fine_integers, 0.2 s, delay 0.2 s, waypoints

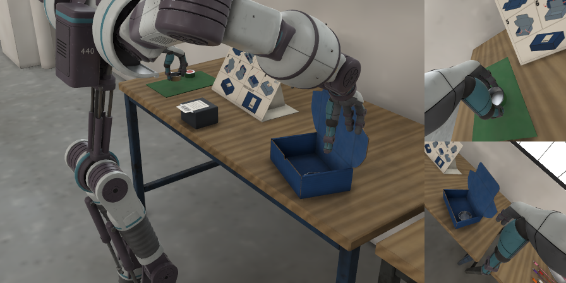R 382 -557 1107, 0 0 -100, 96 29 0, 119, tips 21 -14 151, 30 130 153, 6 131 155. L 586 644 875, 1 0 -100, -98 -19 -1, 51, tips 22 -20 153, 30 -92 155, 6 -92 155. Base. Camera -579 -1381 1741, 49 73 -47, 82 -57 -2
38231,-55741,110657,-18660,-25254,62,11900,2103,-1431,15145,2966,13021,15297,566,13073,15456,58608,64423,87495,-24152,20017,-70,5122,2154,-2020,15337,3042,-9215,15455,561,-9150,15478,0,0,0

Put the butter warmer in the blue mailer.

38231,-55755,110639,-18660,-25254,62,11900,2111,-1423,15148,2972,13018,15299,559,13058,15389,58575,64286,87654,-24108,19989,-106,3719,2354,-3520,15137,2842,-8215,15255,595,-8601,15346,21,34,3
